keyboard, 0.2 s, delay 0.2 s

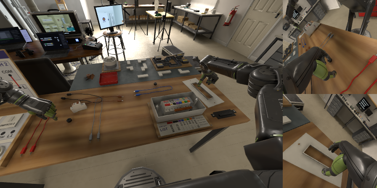R 458 486 562, -1 100 -2, 94 2 35, 70, tips 15 4 124, 24 90 125, 6 90 125, -10 40 66, -21 39 60. L -492 486 279, -1 100 0, -100 -1 9, 28, tips 15 -17 124, 15 -77 125, 6 -44 74, -10 -40 66, -21 -39 60. Camera 562, 0 73 69, 100 0 0

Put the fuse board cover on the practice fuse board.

R> d8 f22 w2 l1 x11 thumb 0 3 0 index 0 -3 0 middle 0 -2 0
